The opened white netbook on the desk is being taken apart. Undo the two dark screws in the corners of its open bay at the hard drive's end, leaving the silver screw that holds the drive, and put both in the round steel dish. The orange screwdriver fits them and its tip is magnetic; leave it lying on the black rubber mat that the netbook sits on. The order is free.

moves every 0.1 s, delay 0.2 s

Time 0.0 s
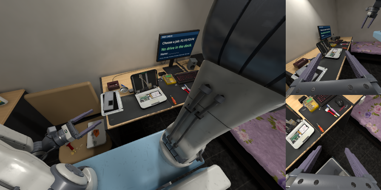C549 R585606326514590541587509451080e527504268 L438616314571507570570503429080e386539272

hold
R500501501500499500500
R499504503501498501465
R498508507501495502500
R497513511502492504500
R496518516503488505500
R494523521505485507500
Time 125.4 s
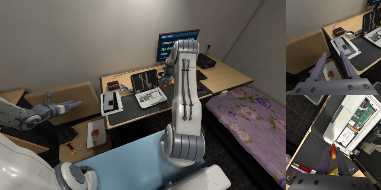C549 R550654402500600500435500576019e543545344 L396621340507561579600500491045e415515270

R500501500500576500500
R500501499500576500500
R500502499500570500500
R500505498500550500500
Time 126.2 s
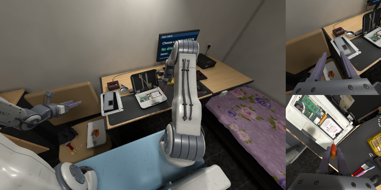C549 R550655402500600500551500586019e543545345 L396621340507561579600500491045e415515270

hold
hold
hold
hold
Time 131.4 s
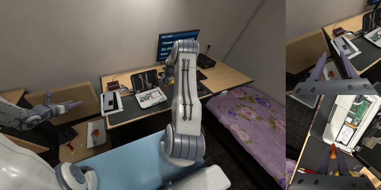C549 R550654402500600500440500580019e543545344 L396621340507561579600500491045e415515270

R500501500500576500500
R500502499500573500500
R500504498500554500500
R500506498500532500500
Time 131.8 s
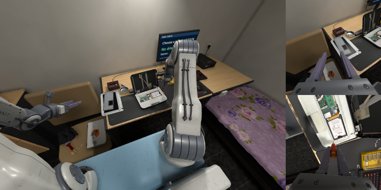C549 R550654402500600500516500599019e543545344 L396621340507561579600500491045e415515270

R500506498
hold
hold
hold
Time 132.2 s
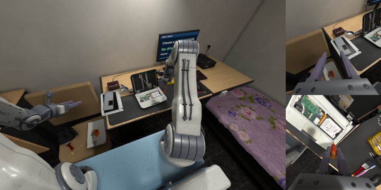C549 R550655402500600500551500586019e543546345 L396621340507561579600500491045e415515270

hold
hold
hold
R500505499500477500500
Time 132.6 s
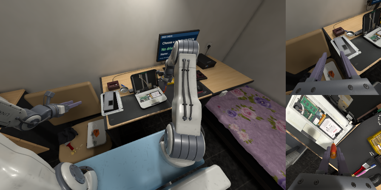C549 R550655402500600500552500585019e543545345 L396621340507561579600500491045e415515270

R500504499500454500500
R500504499500435500500
R500504499499427500500
R499504499499424500500
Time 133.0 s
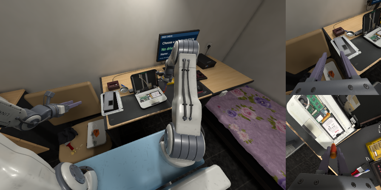C549 R550655402500600501520499598019e543545345 L396621340507561579600500491045e415515270

R499504499499423500500
R499504499499422500500
R499504499499422500500
R499504498499422500500
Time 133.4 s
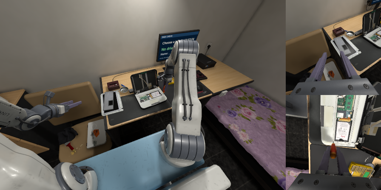C549 R550655402500600501452500588019e543545345 L396621340507561579600500491045e415515270

R499504498499422500500
R499504498499422500500
R499504498499422500500
R499504498499422500500
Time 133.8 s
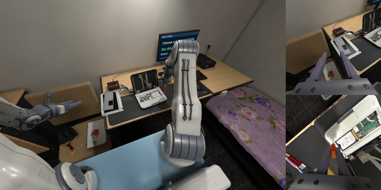C549 R550655402500600501403500525019e543545345 L396621340507561579600500491045e415515270

R500504498499423500500
R500504498499423500500
R500504498499423500500
R500504498499422500500
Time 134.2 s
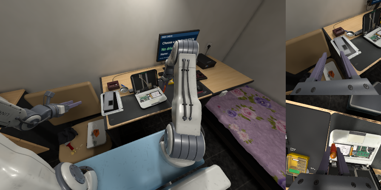C549 R549655402500600501415500447019e543545345 L396621340507561579600500491045e415515270

R500504498500422500500
R500504498500422500500
R500504498500422500500
R500504498500422499500
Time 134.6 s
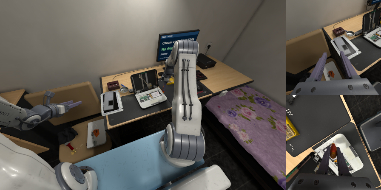C549 R549655402499600500480500402019e543546345 L396621340507561579600500491045e415515270

R500504498500422499500
R500504498500422499500
R501504498500426500500
R501501499500445500500
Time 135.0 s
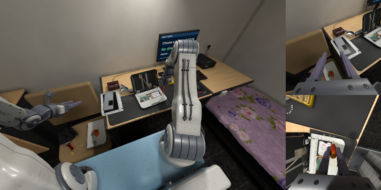C549 R549655402500600500558500418019e543545345 L396621340507561579600500491045e415515270

R501497500
R500492501
R500488501500494500500
R500488501
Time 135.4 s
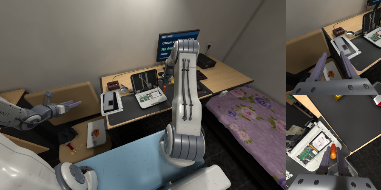C549 R549654402500600500592500461019e543545344 L396621340507561579600500491045e415515270

hold
R500497500
hold
hold
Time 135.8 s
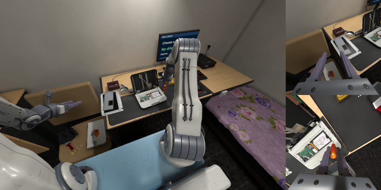C549 R549651402500600500593500464019e542543343 L396621340507561579600500491045e415515270

hold
R498496498500502500500
R494493497500504500500
R485487495500508500500
R475484493501512500500
R462483491502517500500
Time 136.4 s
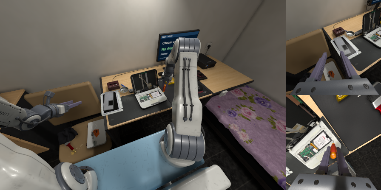C549 R549650401500600500593500463019e542543343 L396621340507561579600500491045e415515270

R451485490503519499500
R441488491504521499500
R435492492504521500500
R432495492505521500500
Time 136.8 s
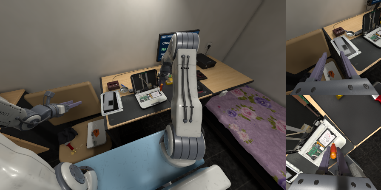C549 R537645399501600503585501447019e534536339 L396621340507561579600500491045e415515270

R430496492505521501500
R430496492505521501500
R429496493506521501500
R430497493506521501500
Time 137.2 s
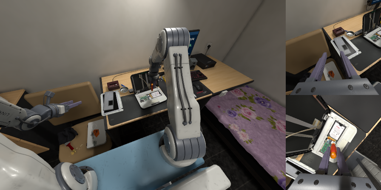C549 R519643397502600507573503431019e525533336 L396621340507562579600500491045e415515270

R429498494507521501500
R430499494509520502500
R431501495511520502500
R432502496513519502500
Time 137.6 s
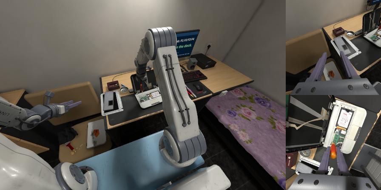C549 R497642395503599513555509417019e513533333 L396621340507561579600500491045e415515270

R433503499515519502500
R438506502517518502500
R445509506518518502500
R456512512518517503500
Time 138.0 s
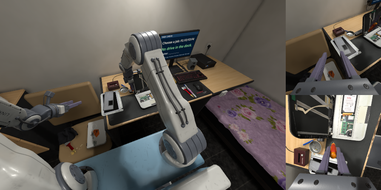C549 R473643394506596526535522409019e498536328 L396621340507562579600500491045e415515270

R466515517518517503500
R475518521518515504500
R481521523518514504500
R487523524516512504500
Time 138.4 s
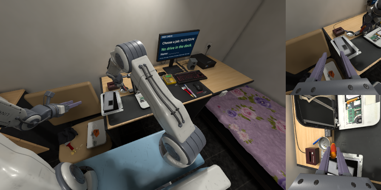C549 R460646396510591540520538410019e490542327 L396621340507562579600500491045e415515270

R491524524513509504500
R496523522508506503500
R499522518505504502500
R501517514
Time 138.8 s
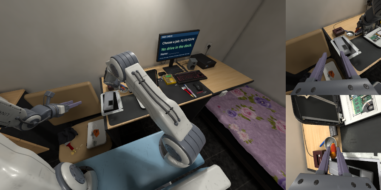C549 R455653404513583554506554416019e483551329 L396621340507561579600500491045e415515270

R502513509
hold
R501503502
R500501501
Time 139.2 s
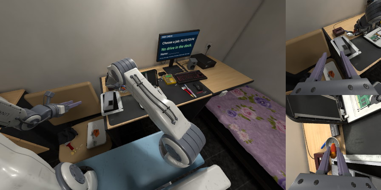C549 R455659409514581557502557418019e482558331 L396621340507561579600500491045e415515270

hold
hold
hold
R501502504
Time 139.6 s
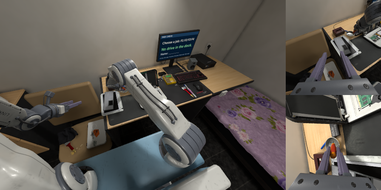C549 R455660409514581557502557418019e482559332 L396621340507561579600500491045e415515270

R502504509
R503507513
R504509515
R503508511
R502506506
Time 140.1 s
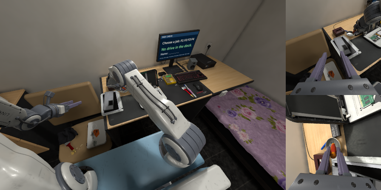C549 R456661411514581557502557418019e483561333 L396621340507561579600500491045e415515270

R500503502498500500500
R499502499497500501500
R499501498496500501500
R499501497496500501500
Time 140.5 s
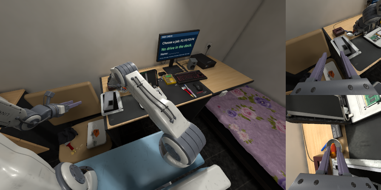C549 R456663414514581556502557418019e483565335 L396621340507561579600500491045e415515270

R499500497495500501500
R500500497495500501500
R500500498494500501500
R500498499494500502500
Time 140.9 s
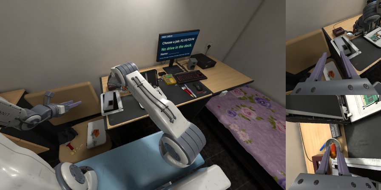C549 R456664413513584553502553415019e484565335 L396621340507561579600500491045e415515270

R500494499494500502500
R500489497
R499485497
R499484497
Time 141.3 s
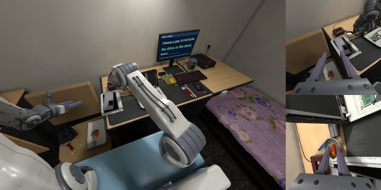C549 R456664413512587548501548412019e485564336 L396621340507561579600500491045e415515270

R499489497499500500500
hold
R500497499
hold
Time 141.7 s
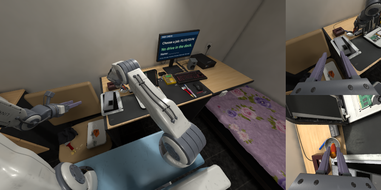C549 R456659412511588546501546411019e486561335 L396621340507561579600500491045e415515270

hold
hold
R500496499
R499492497500501500500
R499485493500502501500
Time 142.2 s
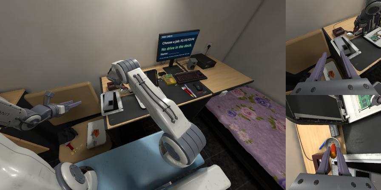C549 R456659412511588545501546411019e486560335 L396621340507561579600500491045e415515270

R500480488499503502500
R503474480496505504500
R507472473493507505500
R513473469489508506500
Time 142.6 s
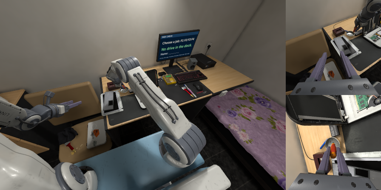C549 R456654409511589545498545411019e486555333 L396621340507561579600500491045e415515270

R521476467487509506500
R531481470485509506500
R540485475485509506500
R550489484486508506500
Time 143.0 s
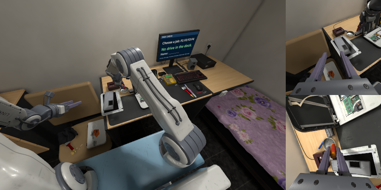C549 R460646400509593534488535407019e492543330 L396621340507561579600500491045e415515270

R557492491487508506500
R561496499488507505500
R562498505490507504500
R562502512492508503500
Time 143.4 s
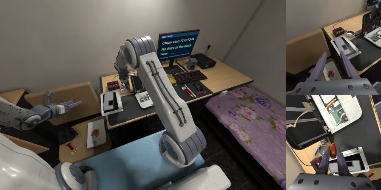C549 R473643395505598521479522405019e500537331 L396621340507561579600500491045e415515270

R562503517493508502500
R562506521495509502500
R561507524496509501500
R561508526496509501500
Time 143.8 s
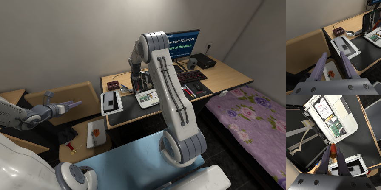C549 R492643398502599511470511405019e511536335 L396621340507561579600500491045e415515270

R562507528496509501500
R563508528496509501500
R563508528496509501500
R559509526497509501500
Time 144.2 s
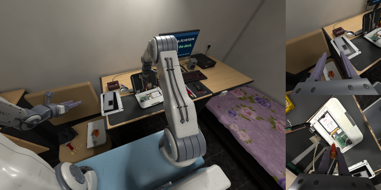C549 R511645406502600506461506408019e521541341 L396621340507561579600500491045e415515270

R554509524497508501500
R546511521498507501500
R538512519499507500500
R528512515499506500500
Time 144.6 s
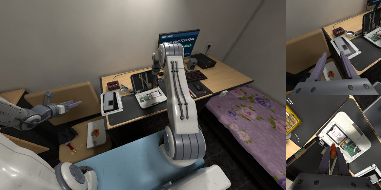C549 R530648414501600501453502412019e531551348 L396621340507561579600500491045e415515270

R520511511
R513509508500503500500
R509506505
R505504503
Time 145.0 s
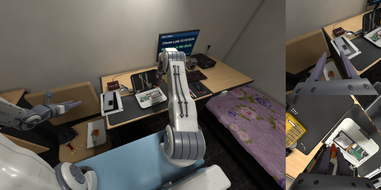C549 R540651419500600500447500415019e537560351 L396621340507561579600500491045e415515270

hold
hold
hold
hold
